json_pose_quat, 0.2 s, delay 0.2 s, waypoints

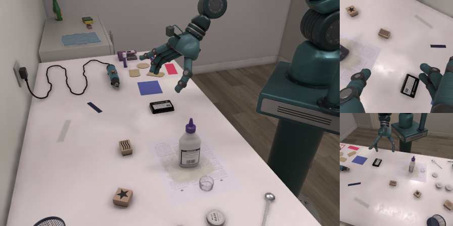R 411 354 179, 32 52 -79, 93 -32 17, 96, tips 0 -61 145, 35 99 133, 12 54 146, -12 54 146, -35 99 133. Camera 24 1003 543, 42 -72 -55, -87 -50 0
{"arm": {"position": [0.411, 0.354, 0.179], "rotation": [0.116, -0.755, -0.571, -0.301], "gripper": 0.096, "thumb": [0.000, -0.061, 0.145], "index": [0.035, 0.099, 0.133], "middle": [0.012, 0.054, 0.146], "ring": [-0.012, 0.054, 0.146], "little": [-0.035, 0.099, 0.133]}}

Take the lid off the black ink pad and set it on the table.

{"arm": {"position": [0.447, 0.304, 0.133], "rotation": [0.120, -0.833, -0.454, -0.293], "gripper": 0.077, "thumb": [0.000, -0.049, 0.144], "index": [0.035, 0.103, 0.129], "middle": [0.012, 0.044, 0.147], "ring": [-0.012, 0.044, 0.147], "little": [-0.035, 0.103, 0.129]}}
